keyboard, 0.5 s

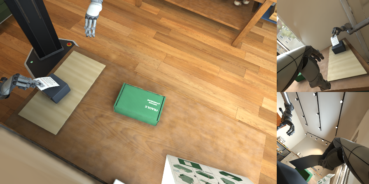R -419 821 446, 93 36 5, 35 -93 14, 0, tips 17 42 134, 18 54 135, 7 47 70, -11 45 61. L -200 797 796, -5 94 -34, 13 34 93, 81, tips 11 -2 134, 25 -99 135, 6 -100 135, -11 -100 132. Base. Camera 989, 8 88 46, 100 -9 0

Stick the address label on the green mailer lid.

R> d13 r48 w18 k14 q4 l2 thumb 1 -1 0
